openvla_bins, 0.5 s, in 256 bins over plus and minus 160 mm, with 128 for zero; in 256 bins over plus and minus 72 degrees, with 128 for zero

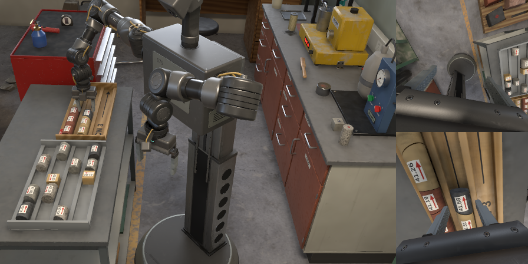R -557 -115 2126, -5 79 61, 100 2 5, 59. L -128 98 1319, -5 79 61, -88 -33 35, 110. Base. Camera 2128, 5 -79 -61

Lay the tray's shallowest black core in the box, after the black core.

128 120 122 128 128 128 137 128 128 128 128 128 128 255 128 128 128
